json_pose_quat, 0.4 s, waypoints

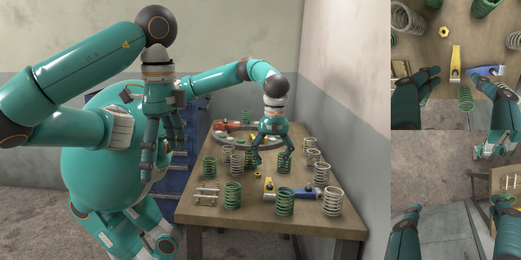R 329 -419 1068, 0 0 -100, 0 100 0, 126, tips 0 -75 146, 12 74 147, -12 74 147. L 517 -18 912, 0 0 -100, 100 9 0, 57, tips 0 38 145, 12 -36 147, -12 -36 147. Base. Camera 544 -879 1287, -29 90 -31, 95 30 -2
{"right": {"position": [0.329, -0.419, 1.068], "rotation": [0.002, 0.001, -1.000, -0.002], "gripper": 0.126, "thumb": [0.000, -0.075, 0.146], "index": [0.012, 0.074, 0.147], "middle": [-0.012, 0.074, 0.147]}, "left": {"position": [0.517, -0.018, 0.912], "rotation": [0.003, -0.673, -0.740, 0.001], "gripper": 0.057, "thumb": [0.000, 0.038, 0.145], "index": [0.012, -0.036, 0.147], "middle": [-0.012, -0.036, 0.147]}, "base": [0.000, 0.000, 0.000]}

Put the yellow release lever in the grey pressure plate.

{"right": {"position": [0.328, -0.419, 1.069], "rotation": [-0.001, 0.000, -1.000, 0.000]}, "left": {"position": [0.513, -0.019, 0.864], "rotation": [0.002, -0.673, -0.740, 0.000], "thumb": [0.000, 0.038, 0.146], "index": [0.012, -0.037, 0.147], "middle": [-0.012, -0.037, 0.147]}, "base": [-0.001, 0.000, 0.000]}
